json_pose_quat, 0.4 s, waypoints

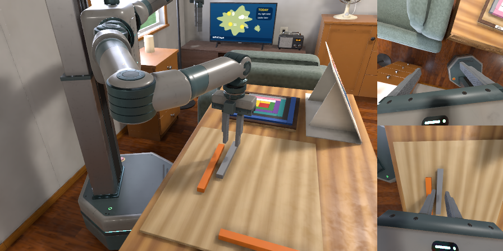R 457 -452 80, 0 0 -100, 84 -55 0, 31. L 433 359 294, 0 0 -100, 0 -100 0, 128. Base. Camera 275 -1203 595, 5 86 -51, 100 -7 -3
{"right": {"position": [0.457, -0.452, 0.080], "rotation": [0.000, 0.879, 0.476, 0.001], "gripper": 0.031}, "left": {"position": [0.433, 0.359, 0.294], "rotation": [0.000, -1.000, 0.000, 0.001], "gripper": 0.128}, "base": [0.000, 0.000, 0.000]}

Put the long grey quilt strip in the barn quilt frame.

{"right": {"position": [0.447, -0.468, 0.078], "rotation": [0.000, 0.858, 0.513, 0.001]}, "left": {"position": [0.433, 0.359, 0.293]}}
